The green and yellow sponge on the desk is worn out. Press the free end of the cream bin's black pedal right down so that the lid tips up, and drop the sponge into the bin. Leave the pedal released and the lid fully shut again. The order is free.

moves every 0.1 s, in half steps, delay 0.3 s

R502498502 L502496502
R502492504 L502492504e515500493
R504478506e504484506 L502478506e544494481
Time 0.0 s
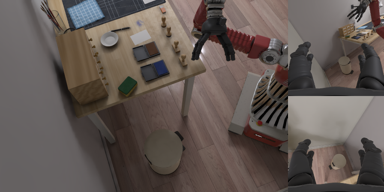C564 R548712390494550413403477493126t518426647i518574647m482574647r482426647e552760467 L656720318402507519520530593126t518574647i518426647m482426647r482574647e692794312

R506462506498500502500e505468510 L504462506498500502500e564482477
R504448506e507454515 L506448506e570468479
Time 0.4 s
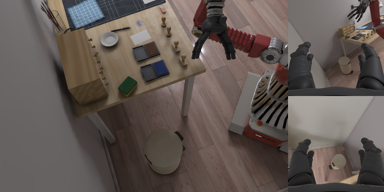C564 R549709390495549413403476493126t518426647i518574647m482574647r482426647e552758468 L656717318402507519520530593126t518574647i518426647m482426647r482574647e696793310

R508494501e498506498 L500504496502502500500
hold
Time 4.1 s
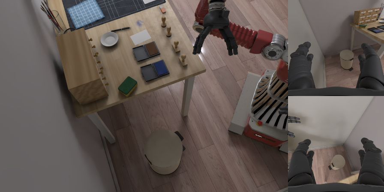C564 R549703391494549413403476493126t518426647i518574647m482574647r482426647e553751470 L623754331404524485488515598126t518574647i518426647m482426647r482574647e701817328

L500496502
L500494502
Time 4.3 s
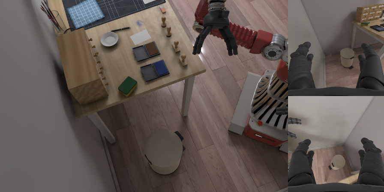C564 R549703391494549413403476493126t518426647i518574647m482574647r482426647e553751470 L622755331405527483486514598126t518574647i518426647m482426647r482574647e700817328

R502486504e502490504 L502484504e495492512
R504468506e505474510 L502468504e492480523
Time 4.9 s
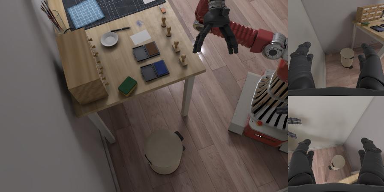C564 R549701391494549413403476493126t518426647i518574647m482574647r482426647e554748471 L622753331405528483486514598126t518574647i518426647m482426647r482574647e698814330

R500456500e509450517 L500456500e502462522
R500458498e507454515 L500460500e502464524
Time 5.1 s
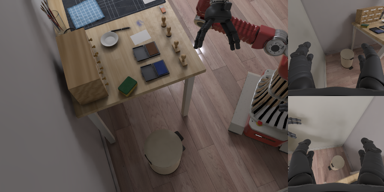C564 R550694392494548413403475493126t518426647i518574647m482574647r482426647e555742473 L622746331405527483486515598126t518574647i518426647m482426647r482574647e697809333

R498468498500500500500e503462510 L500470500e506472527
R496486496502500498500e502480506 L500486498502500500500e506486527
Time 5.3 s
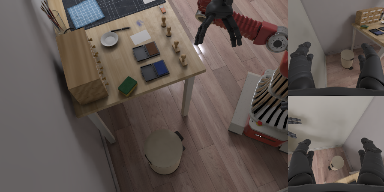C564 R550689392494548413403475493126t518426647i518574647m482574647r482426647e556736475 L622741331405527483486515598126t518574647i518426647m482426647r482574647e697804335

Le503500516
R500500498
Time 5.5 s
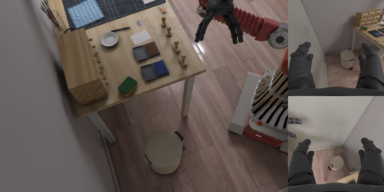C564 R550685392494548413403475493126t518426647i518574647m482574647r482426647e557731477 L622737331405527483486515598126t518574647i518426647m482426647r482574647e697800338

L500496500
hold
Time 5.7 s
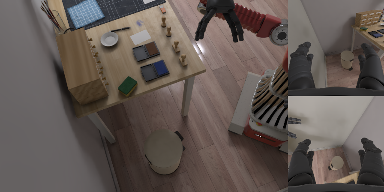C564 R549683391494549413403476493126t518426647i518574647m482574647r482426647e557728478 L622735331405528483487514598126t518574647i518426647m482426647r482574647e698798341

Rt500501500
R486502501502498500500t500504500i500496500m500496500r500504500
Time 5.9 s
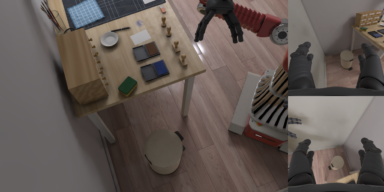C564 R549684391494549413403476493126t518426647i518574647m482574647r482426647e557728477 L622736331405528483487513598126t518574647i518426647m482426647r482574647e698798341

R466510497504496498500t500507500i500493500m500493500r500507500
R444522496506496496500t500509500i500490500m500490500r500510500
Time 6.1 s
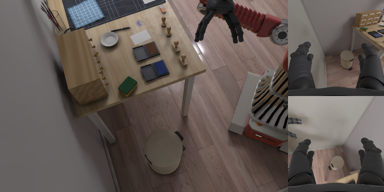C564 R549683391494549413403476493126t518426647i518574647m482574647r482426647e557728478 L622736331405528483486514598126t518574647i518426647m482426647r482574647e698798341

R428532495508496497500i500498500m500498500r500502500
R416540496508496495500t500507502i500488503m500488503r500512503
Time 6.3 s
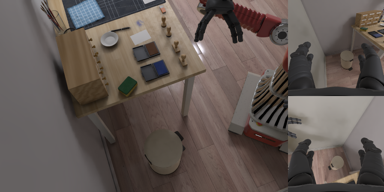C564 R548684391495550413403476492126t518428647i518573647m482573647r482427647e557728477 L622736331405528483486514598126t518574647i518426647m482426647r482574647e698798341

R414546500508498495500t500497500i500499500m500499500r500501500
R412552501508500495500t500499499i500498499m500498499r500502499
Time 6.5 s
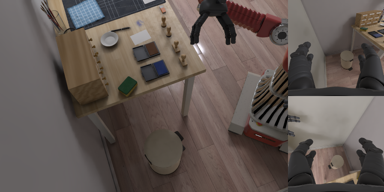C564 R542686390497552415403478490116t518434647i518566647m482566647r482434647e557728477 L622736331405528483486514598126t518574647i518426647m482426647r482574647e698798341

R413552504508504495500t500501499i500501498m500501498r500499498
R415554508508506497500i500501499m500501499r500499499
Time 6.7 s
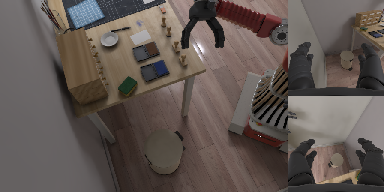C564 R533691390500555416403480487110t518437647i518564648m482564648r482436648e557728476 L622736331405528483486514598126t518574647i518426647m482426647r482574647e698798341

R415556512506508496500t500513502i500483502m500483502r500517502
R419558514506512494500t500501500i500499500m500499500r500501500
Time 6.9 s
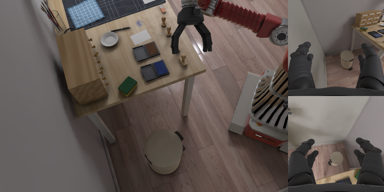C564 R523697390502557418402483486110t518436647i518561648m482561648r482439648e556727476 L622736331405528483486514598126t518574647i518426647m482426647r482574647e698798341

R423562514506514494500i500503499m500503499r500497499
R423562516504514496500i500507498m500507498r500493498
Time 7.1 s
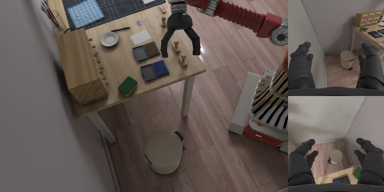C564 R516702390501559419402485487107t518438647i518561647m482561647r482439647e556727475 L622735331405528483486514598126t518574647i518426647m482426647r482574647e698798341

R424564518504516496500
R428564521504518494500
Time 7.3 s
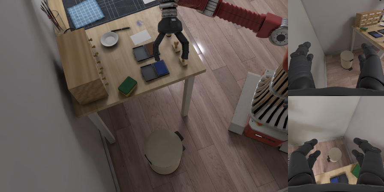C564 R505710392500562421401488491093t518444648i518553648m482553648r482447648e556727474 L622736331405528483486514598126t518574647i518426647m482426647r482574647e698798341

R430566523502520494500
R432568523502522496500
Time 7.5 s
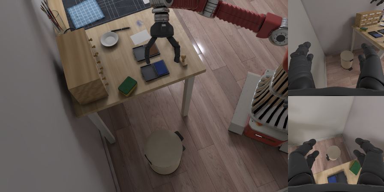C564 R496718393497563422401490496104t518440647i518559647m482559647r482441647e555727474 L622736331405528483486514598126t518574647i518426647m482426647r482574647e698798341

R434572523502522496500
R434572525500524496500
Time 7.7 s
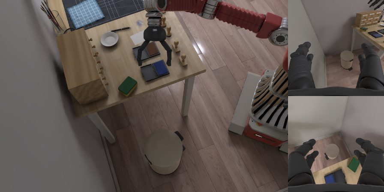C564 R488725395493564424400492502105t518439647i518560646m482560646r482440646e555728473 L622736331405528483486514598126t518574647i518426647m482426647r482574647e698798341

R438572527500526496500
R440576528500528496500
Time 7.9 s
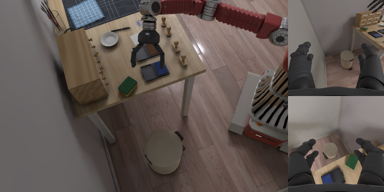C564 R480733398489565425401494510105t518439647i518560646m482560646r482440646e554730472 L622735331405528483486514598126t518574647i518426647m482426647r482574647e698798341

R442576528498530496500
R444580528498532496500
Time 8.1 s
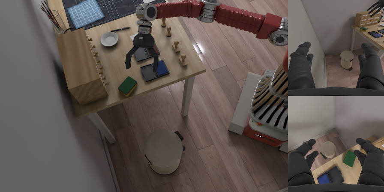C564 R473741401483566426402496518105t518439647i518560646m482560646r482440646e554732472 L622736331405528483486514598126t518574647i518426647m482426647r482574647e698798341

R448582528498534498500
R458576523498532500500
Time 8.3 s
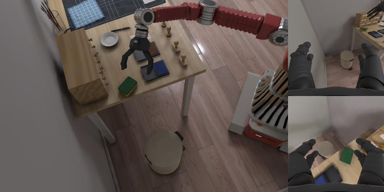C564 R466750404477566428404497528105t518439647i518560646m482560646r482440646e553736471 L622735331405528483486514598126t518574647i518426647m482426647r482574647e698798341

R467570518496530500500
R479552510498526502500
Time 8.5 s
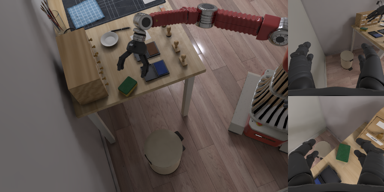C564 R460759407470566431408499539105t518439647i518560646m482560646r482440646e553742470 L622735331405528483486514598126t518574647i518426647m482426647r482574647e698798341

R492538505498520504500
R498518502500510504500
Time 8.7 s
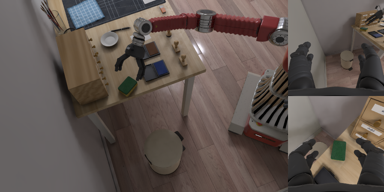C564 R454768409462565434414500550105t518439647i518560646m482560646r482440646e553750469 L622736331405528483486514598126t518574647i518426647m482426647r482574647e698798341

R500504502500504502500
hold
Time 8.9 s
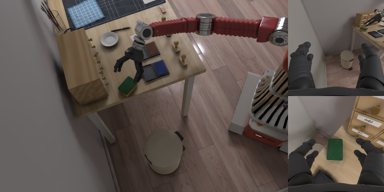C564 R452775411456565438419501559105t518439647i518560646m482560646r482440646e554756470 L622735331405528483486514598126t518574647i518426647m482426647r482574647e698798341

hold
hold
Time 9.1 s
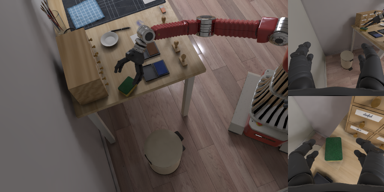C564 R451777411452564440422500562105t518439647i518560646m482560646r482440646e555760471 L622735331405528483486514598126t518574647i518426647m482426647r482574647e698798341

hold
hold
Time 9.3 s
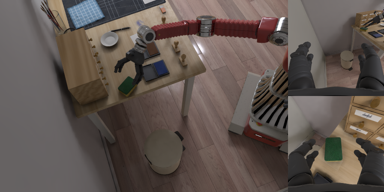C564 R451777411451563440422500563105t518439647i518560646m482560646r482440646e556760471 L622735331405528483486514598126t518574647i518426647m482426647r482574647e698798341

R502494502
hold
hold
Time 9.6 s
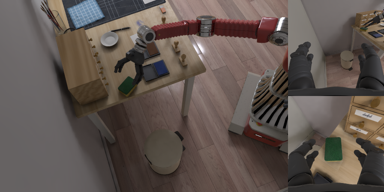C564 R451777411452563440422500562105t518439647i518560646m482560646r482440646e556760471 L622735331405528483486514598126t518574647i518426647m482426647r482574647e698798341

hold
R497518486500498498500t500503499i500497500m500497500r500503500
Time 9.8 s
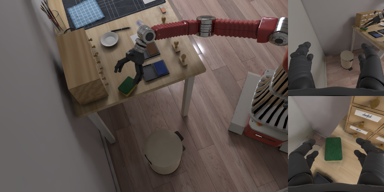C564 R451777411452563440422500562105t518439647i518560646m482560646r482440646e556760471 L622735331405528483486514598126t518574647i518426647m482426647r482574647e698798341

R492538469t500507499i500493500m500493500r500507500
R487546463500498500500t500509500i500490500m500490500r500510500
R484542467500498500500t500510500i500489500m500489500r500511500
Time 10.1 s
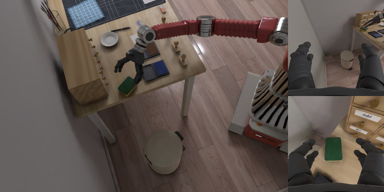C564 R451777411452563440422500562105t518439647i518560646m482560646r482440646e556760471 L622735331405528483486514598126t518574647i518426647m482426647r482574647e698798341

R486532475t500508500i500489500m500489500r500511500
R487524481i500489500m500489500r500511500
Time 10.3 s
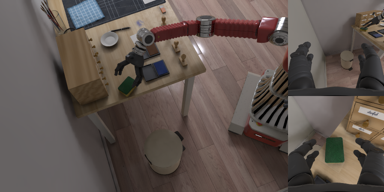C564 R451781408453564440421500562098t518443646i518557646m482557646r482443646e555759469 L622735331405528483486514598126t518574647i518426647m482426647r482574647e698798341

R493512489t500505500i500489500m500489500r500511500
Rt500506500i500488500m500488500r500512500
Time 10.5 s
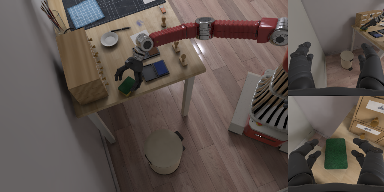C564 R449786404453564439421500561086t518449646i518550646m482550646r482450646e553759466 L622736331405528483486514598126t518574647i518426647m482426647r482574647e698798341

Rt500508500i500488500m500488500r500512500
Rt500508500i500495500m500494500r500505500
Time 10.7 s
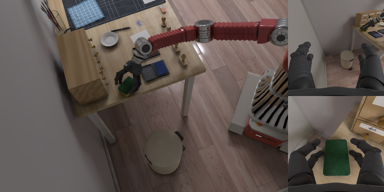C564 R447789402453564439421500561075t518453646i518544646m482544646r482456646e553760462 L622736331405528483486514598126t518574647i518426647m482426647r482574647e698798341

Rt500509500i500495500m500495500r500505500
Rm500495500r500505500
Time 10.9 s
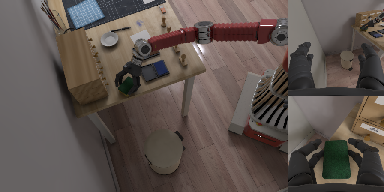C564 R447790401453564439421500561065t518456646i518537646m482538646r482462646e552760461 L622735331405528483486514598126t518574647i518426647m482426647r482574647e698798341

Rt500505500
Rt500504500
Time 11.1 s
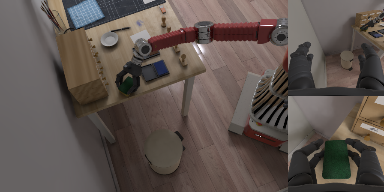C564 R447790401453564439421500561054t518462646i518531646m482535647r482464647e553760461 L622735331405528483486514598126t518574647i518426647m482426647r482574647e698798341

Rm500494499r500506499
Rt500502500
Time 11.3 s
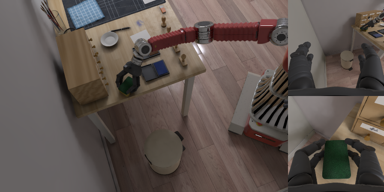C564 R447790401453564439421500561049t518466646i518530646m482536647r482464647e553760461 L622735331405528483486514598126t518574647i518426647m482426647r482574647e698798341

hold
Rr500505500
Rm500495500r500505500
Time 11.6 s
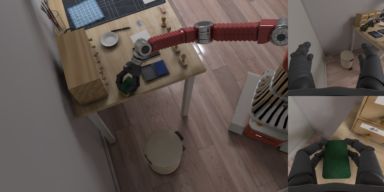C564 R447790401453564439421500561043t518470646i518529646m482535647r482465647e553760461 L622735331405528483486514598126t518574647i518426647m482426647r482574647e698798341

hold
Rt500503500i500495499m500494499r500506499
Rt500500501i500500501m500499499r500501499
Ri500501500m500495499r500505499
Rt500498500m500495500
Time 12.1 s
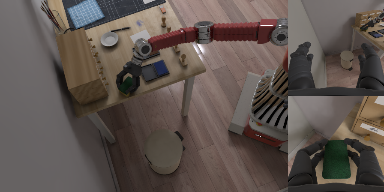C564 R447790401453564439421500561040t518472646i518528646m482534647r482466647e553760461 L622735331405528483486514598126t518574647i518426647m482426647r482574647e698798341

Rt500502500i500499500m500497500r500503500
Rt500505500i500496501m500496500r500504500
Rt500505500i500496501m500494500r500507500
Ri500497500r500511500
